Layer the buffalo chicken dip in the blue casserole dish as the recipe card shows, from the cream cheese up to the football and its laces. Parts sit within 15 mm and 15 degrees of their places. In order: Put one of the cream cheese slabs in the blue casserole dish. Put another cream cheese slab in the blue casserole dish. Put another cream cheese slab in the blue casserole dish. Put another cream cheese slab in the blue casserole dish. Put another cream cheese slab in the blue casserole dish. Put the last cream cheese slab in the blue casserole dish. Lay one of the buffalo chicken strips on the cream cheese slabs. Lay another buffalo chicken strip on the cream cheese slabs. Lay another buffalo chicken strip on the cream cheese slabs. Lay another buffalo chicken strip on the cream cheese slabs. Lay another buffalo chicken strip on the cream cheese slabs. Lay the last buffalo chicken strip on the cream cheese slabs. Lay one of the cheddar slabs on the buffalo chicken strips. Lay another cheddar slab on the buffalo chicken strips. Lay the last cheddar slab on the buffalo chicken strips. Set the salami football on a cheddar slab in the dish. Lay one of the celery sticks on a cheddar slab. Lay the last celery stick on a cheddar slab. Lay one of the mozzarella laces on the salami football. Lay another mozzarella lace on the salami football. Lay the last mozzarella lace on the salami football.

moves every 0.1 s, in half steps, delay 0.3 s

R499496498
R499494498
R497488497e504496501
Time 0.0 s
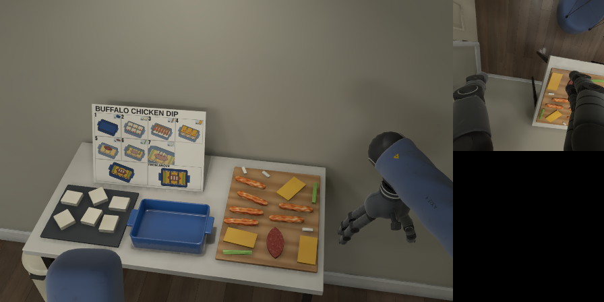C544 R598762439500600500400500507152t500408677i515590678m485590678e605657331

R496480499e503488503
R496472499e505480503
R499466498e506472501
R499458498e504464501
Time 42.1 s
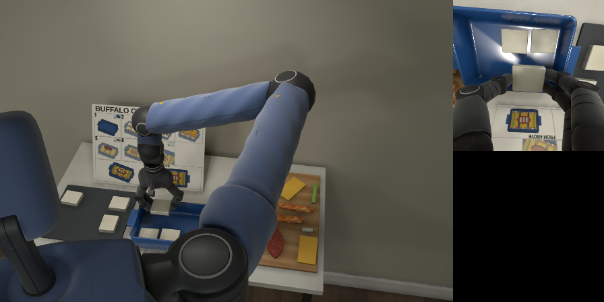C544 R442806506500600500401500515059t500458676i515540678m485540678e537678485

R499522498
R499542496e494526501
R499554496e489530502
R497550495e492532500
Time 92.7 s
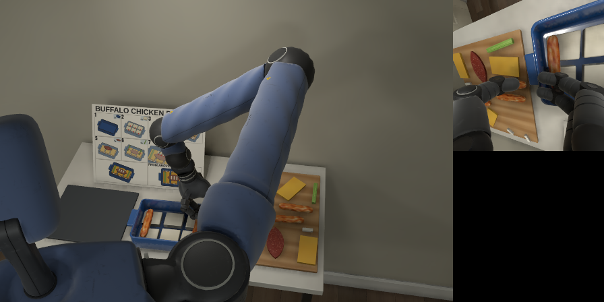C544 R485809495531594485415534540031t500472658i515526660m485526660e538661484

R565496505510536511500e603512438
R565496503510534511500e607532428
R565496505512534509500e604538423
R567498505512536509500
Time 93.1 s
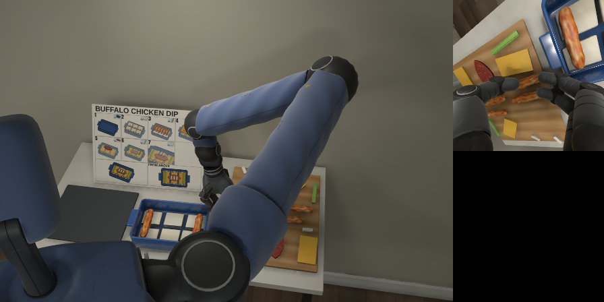C544 R499808497518597484426524563031t500472658i515526660m485526660e561661473

R563498504513536507500e581532424
R563498504513534507500e580536420
R563496504513534507500
R563498504513536505500
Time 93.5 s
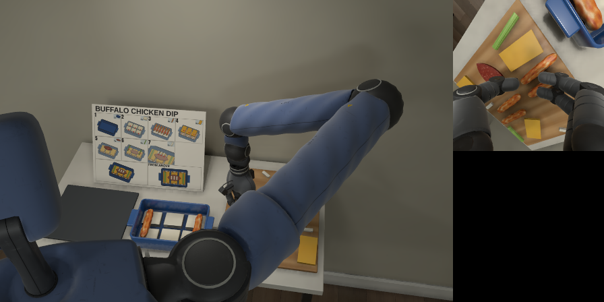C544 R514808498507599489445513582031t500472658i515526660m485526660e583667457

R561502502516534504500
R563502504516534504500
R563504502514534501500
R563506504514536501500
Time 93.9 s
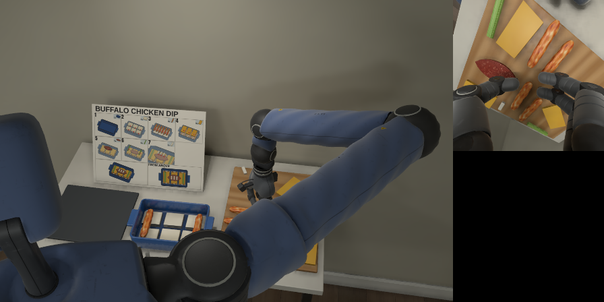C544 R528809500501600497469503595031t500472658i515526660m485526660e598672440

R559510503516534502500
R545516502513526499500
R529518500509516498500
R512510501504508499500
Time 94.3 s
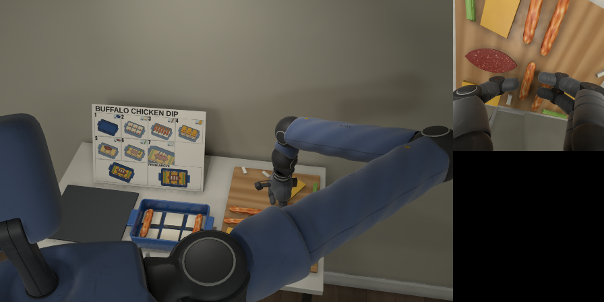C544 R542810501499600507496493600031t500472658i515526660m485526660e608675426

hold
R499496496
hold
hold
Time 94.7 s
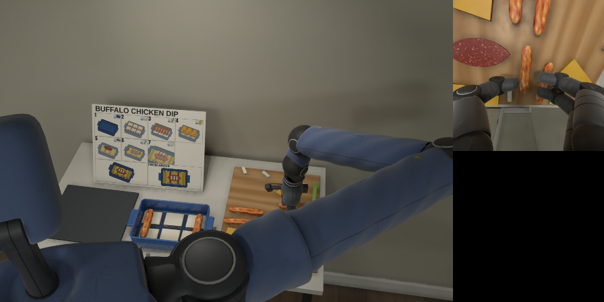C544 R550814502501599514510486599031t500472658i515526660m485526660e611676420

hold
R495510497500502500500t500499500i500501500m500501500
R493526496
R493538496502502500500
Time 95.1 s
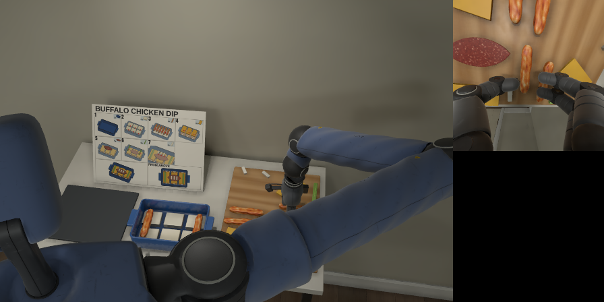C544 R550814502501599514510486599031t500472658i515526660m485526660e611676420

R495542497502504500500t500505500i500496500m500495500e489506520
R497534495i500495500e490508516
R497518497t500505500i500495500m500494500
R499508496t500503500i500495500m500494500
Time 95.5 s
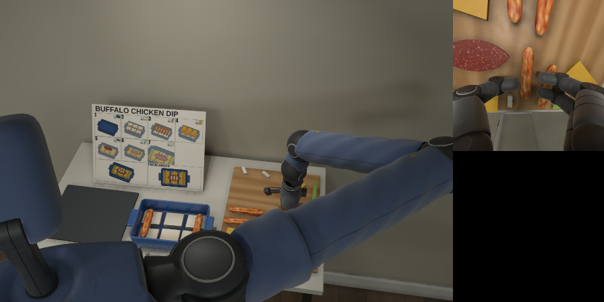C544 R549819502502599514511486598033t500472658i515526660m485527660e610677422

Rt500502500i500501500m500500499
Rt500498500i500499500m500499500
Rt500501499i500498499m500497499
Rt500504497i500494497m500494497
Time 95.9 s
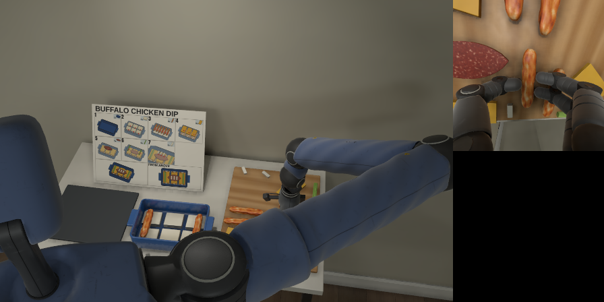C544 R548825502502599514512486598022t500477658i515521660m485521660e609678425

Rt500507496i500493497m500492497
R499496498
R499492498t500508497i500493498m500493498e501508496
R499488498
R497480497500498500500
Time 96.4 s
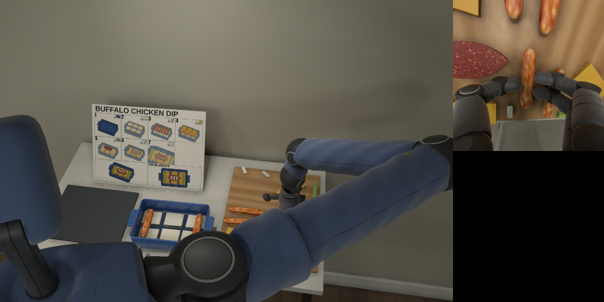C544 R548825502502599514512486598020t500477658i515520659m485520659e608679425

R486460499500496500500t500509496i500493498m500492497
R474442496500490500500
R446440494500478500500
R419448496502468500500
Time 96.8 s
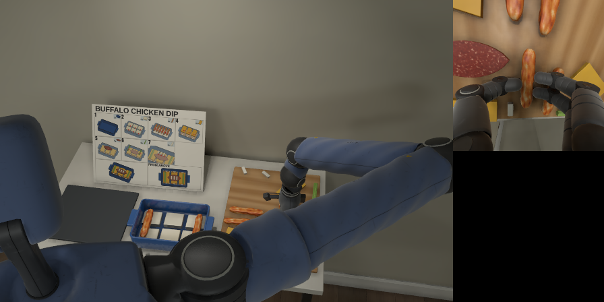C544 R548823502502599514511486598019t500477658i515519659m485519660e609679423

R404462496502464499500
R403474494502464499500e473492547
R403484494502462500500e473492547
R405488494501462502500e469498546
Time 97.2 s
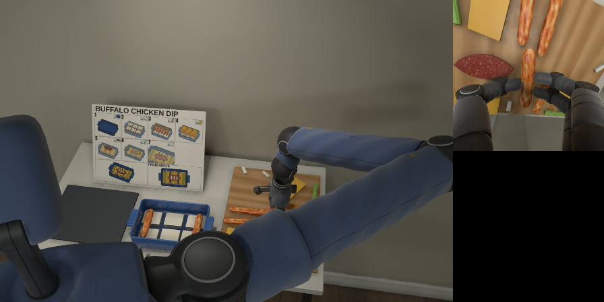C544 R540813501499599515500485599019t500477658i515519660m485518660e609677424

R406494490501462502500e464502547
R405496492502462500500e461502553
R405496494501462502500e462502551
R403496494501462502500e457502552
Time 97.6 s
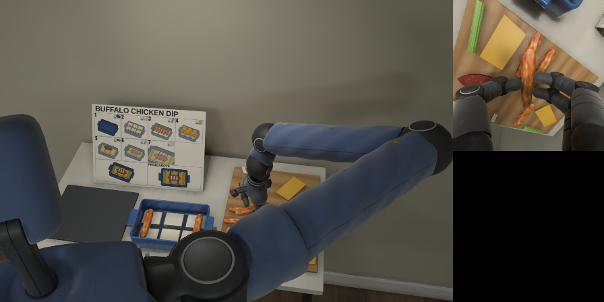C544 R516808501494599516468483593019t500477658i515519660m485518660e602676435

R405496494501464502500e455502551
R405496494501464502500e453504551
R405498494503462503500e450508548
R405496494503462503500e448506547
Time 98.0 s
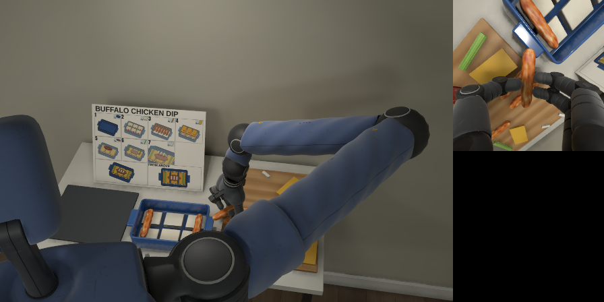C544 R495808500489598515443481580019t500477658i515518660m485518660e592676448

R405496494501462504500e446502547
R405498494501462504500e442504546
R403496494501462502500e440506548
R403496492501464502500e436504547
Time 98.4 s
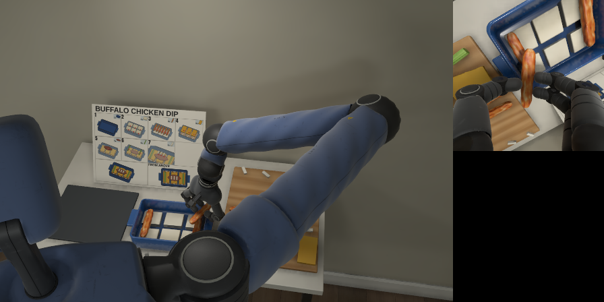C544 R474808499484598513423479560019t500477658i515518660m485518660e580676460

R407496495501464502500e432504544
R411496496499466504500e433502540
R431498494499472504500
R456496496501482502500
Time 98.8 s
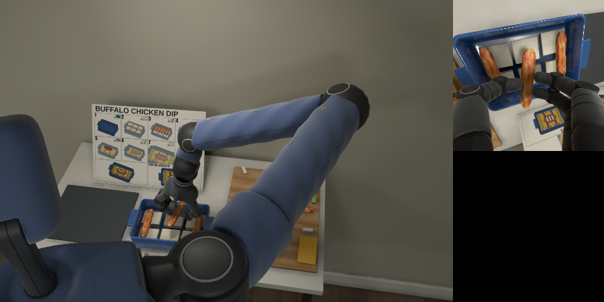C544 R453808499479597508409477535019t500477658i515518660m485518660e565677471

R479496495
hold
hold
R499498498500498500500
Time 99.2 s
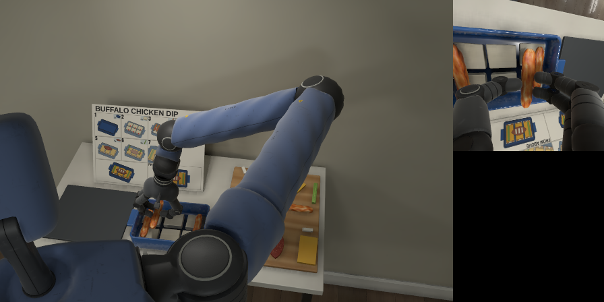C544 R437808498476597504404476515019t500477658i515518660m485518660e553677478

hold
R499496498500500500500
R499496498
hold
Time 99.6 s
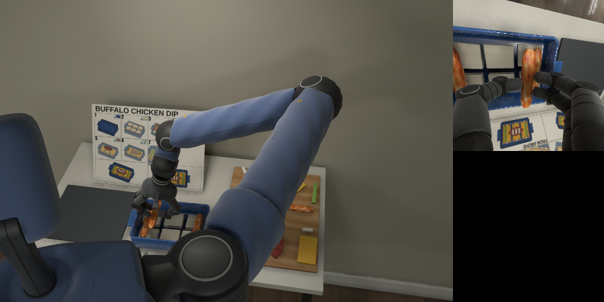C544 R437808498476597503404476514019t500477658i515518660m485518660e552677478

R499504498
R499518498
R499534496
R501544496
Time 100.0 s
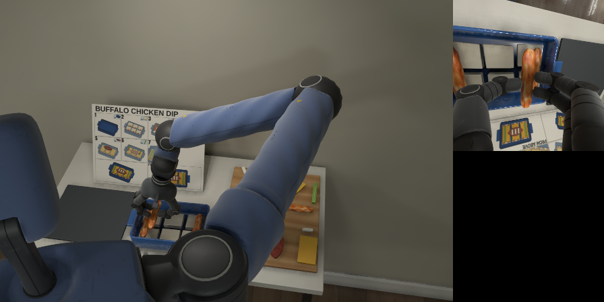C544 R437808498476597503404475514019t500477658i515518660m485518660e552677478

R501542496e493520503
R500528498e491516502
R499514498t500505498i500497499m500496499
R499502498t500499500i500499500m500499500
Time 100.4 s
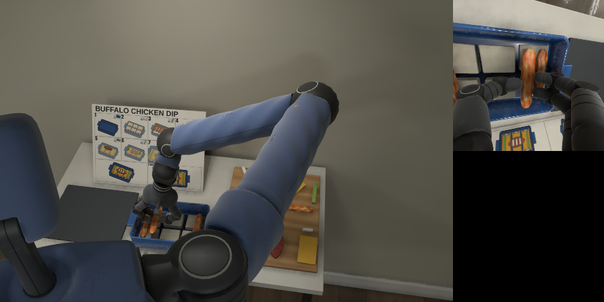C544 R437817498476597503404476514019t500477658i515518660m485518660e551682479

R500496498t500498500i500501500m500501500
Rt500497500i500503500m500503500
Rt500497499i500504499m500504499
Rt500499500i500504500m500504500
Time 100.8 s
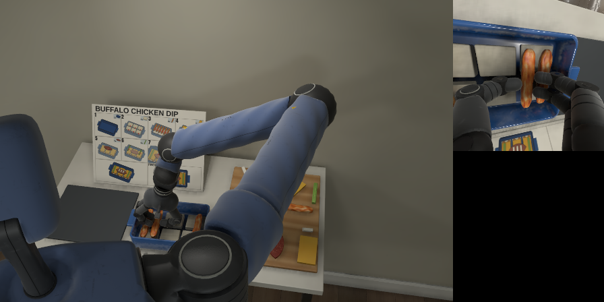C544 R437820498476597503404476514020t500476659i515519660m485519660e550684479

Ri500503500m500503500
R499488496
R501474496
R518460500500496498500
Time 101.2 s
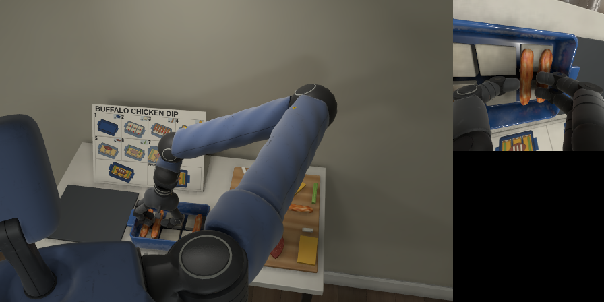C544 R437820498476597503404475514027t500474658i515523660m485523660e550684479

R544452504501486496500
R568458508501474496500t500497500i500503500m500503500e549460474
R588476512499468494500e549466472
R595488514499464494500i500503500m500503500e550476471
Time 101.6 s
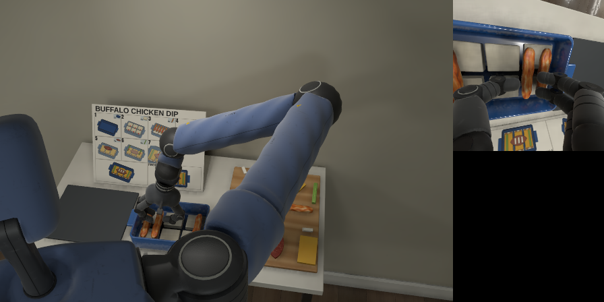C544 R440814498476597503404476512027t500474659i515524660m485524660e553681478

R595496514499464494500t500499500e548482470
R597496514500464492500
R598502512500464492500
R596502512502464492500
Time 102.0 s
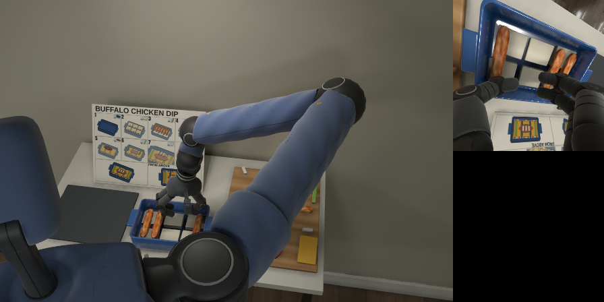C544 R460809501479598498403479487033t500471659i515527660m485526660e564674471

R596502512504464493500e533488473
R595500514503464495500e538500468
R596500512501464494500e543514465
R598502510504464493500
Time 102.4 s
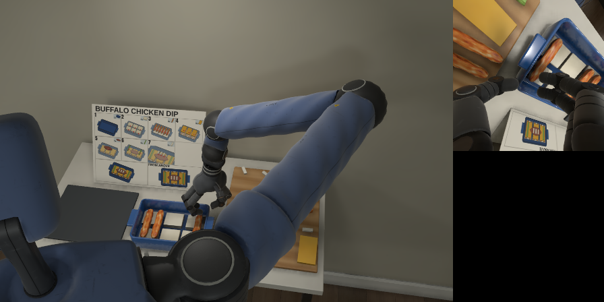C544 R482810504485599494410484460033t500471658i515527660m485527660e574671464

R596504512504464493500
R596502512504464493500
R596500512505464495500
R596500512505464495500e540516460
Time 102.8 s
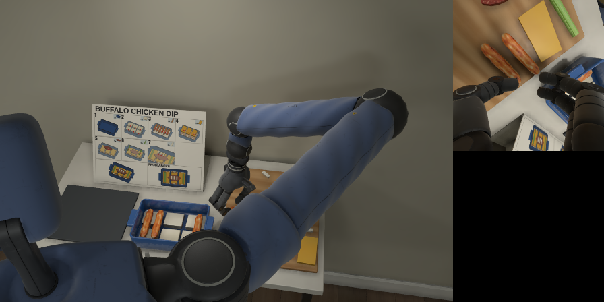C544 R504811507491599493424488437033t500471658i515527660m485527660e584671456

R598500512505464495500e536514461
R596502510505464495500
R596502512507464496500e534514461
R594502511507464496500e532518458
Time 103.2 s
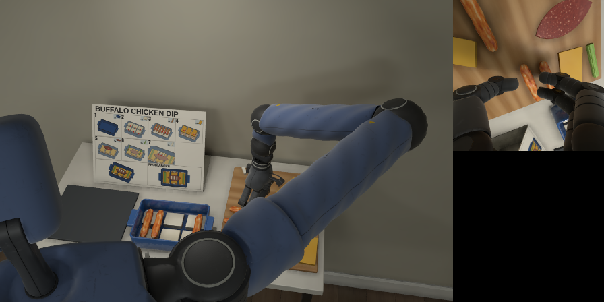C544 R526812510495600494444493417033t500471658i515527660m485527660e592672448

R592500509505466497500
R576498509505472497500
R554500504505480497500
R530498503502488499500
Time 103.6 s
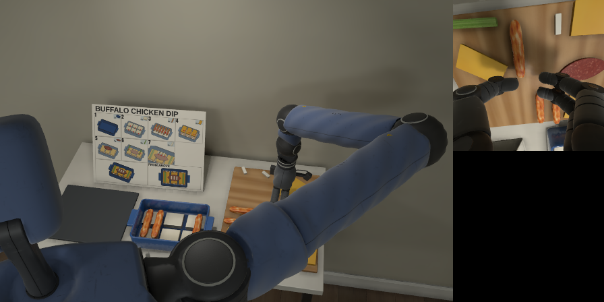C544 R547813513498600498469497405033t500471658i515527660m485527660e600674438

R510496500502496499500
hold
hold
hold
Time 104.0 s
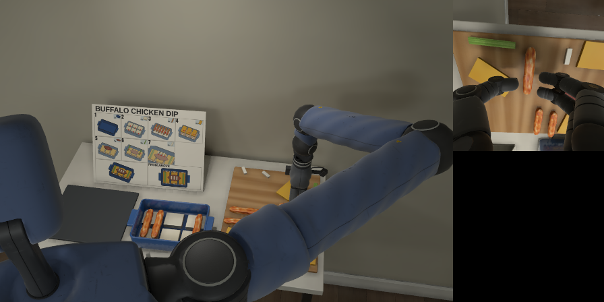C544 R558814514499600499482499402033t500471658i515527660m485527660e604674432

hold
R497510495
R497526495500502500500
R497540495500504500500
R499544496500504500500t500505500i500496500m500496500
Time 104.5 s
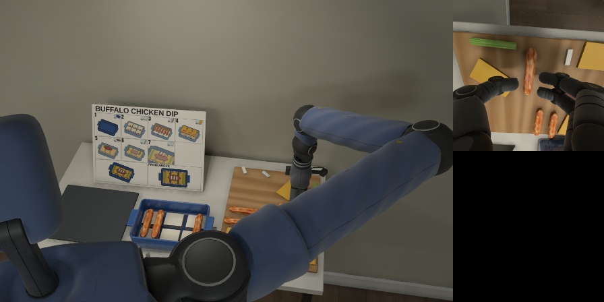C544 R558814514500600500482500402033t500471658i515527660m485527660e604674432

R499534496t500506500i500495500m500495500
R499520496i500495500m500495500
Rt500503500i500495500m500495500
R499498498t500497500i500495500m500495500
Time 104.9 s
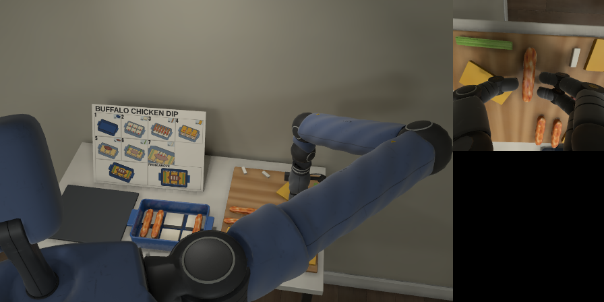C544 R558822514500600500480500402032t500472659i515527660m485527660e602677435

R499496498500502500500t500497500i500499500m500499500
Rt500501499i500498499m500498499
Rt500507497i500497498m500497498
Rt500509496i500494497m500494497
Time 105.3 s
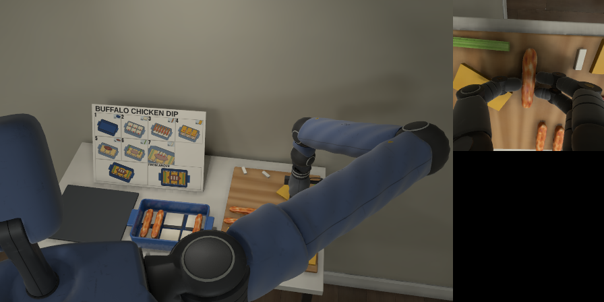C544 R558825514500600500480500402022t500476659i515521660m485521660e602678436

Ri500494497m500494497
R499492498t500508497i500492497m500492497
R499486498
R497480497e500494500
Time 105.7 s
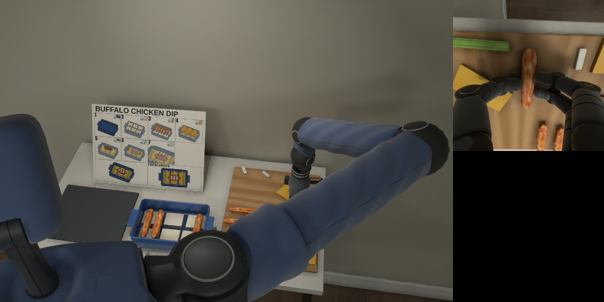C544 R558825514500600500479500402020t500477658i515520660m485520660e601678436

R489462495502504500500e502484499
R475444492502510500500e506482493
R452440487502522499500e503490497
R430450482505532497500e496498507
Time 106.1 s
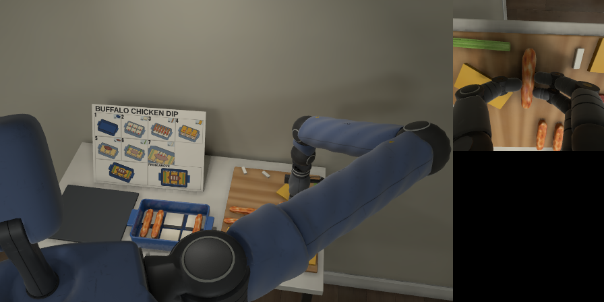C544 R558823514500600500479500402019t500477658i515518659m485518659e602677435

R418462481505536497500e488498518
R416474481505536497500e479500530
R416484481505536497500e473500537
R416488481505536497500e470500540
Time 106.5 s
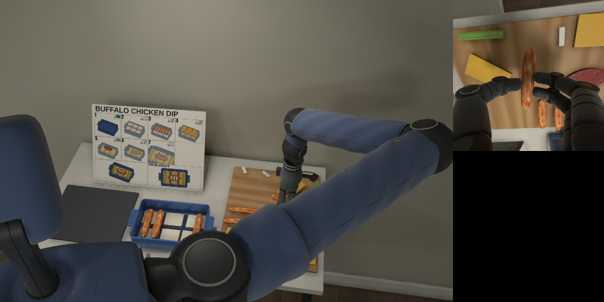C544 R548812512501600503464503407019t500477658i515518659m485518659e603674433

R419490479503536497500e464500547
R419494479503536497500e462502551
R416496481503536497500e452506555
R415496478503536497500e446508557
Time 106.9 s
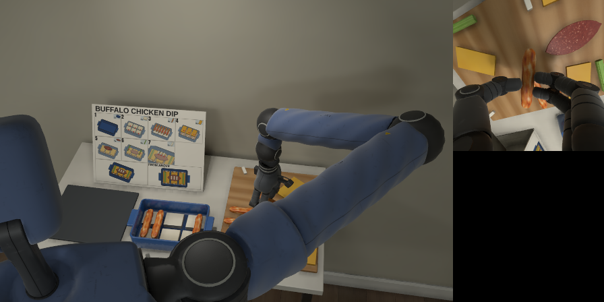C544 R530808508505600506439508421019t500477658i515518659m485518659e598674440

R418498481503536497500e441504558
R416498481503536497500
R416496481503536495500
R417498479501536494500
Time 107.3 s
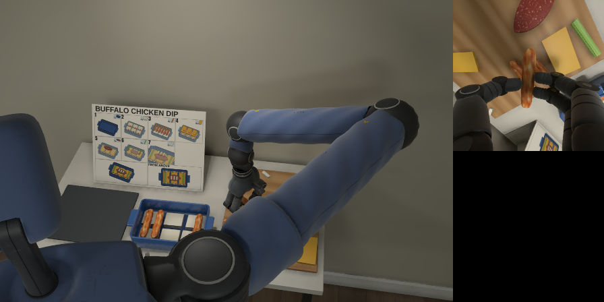C544 R512808504509599507420512441019t500477658i515518659m485518659e587674453

R416496481501536494500t500509496i500494498e416500563
R418496481501536494500e405478566
R418496481501536494500e402482559
R416496481499536494500
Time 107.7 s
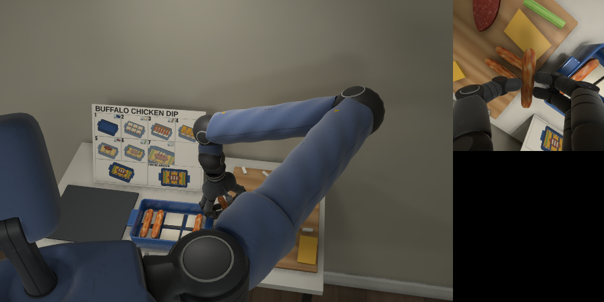C544 R494808501515599506407516466019t500477658i515518659m485518659e572676466

R419498479499536494500
R422498482499536494500
R440498486499528496500
R457496490499518498500
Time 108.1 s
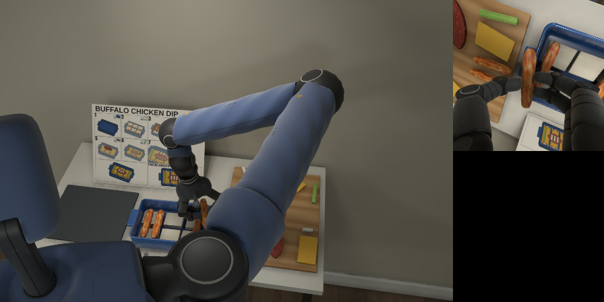C544 R476808497520598502402520492019t500477658i515519660m485518659e550673480

R477496493500510500500
hold
Re460424513
Re460424513
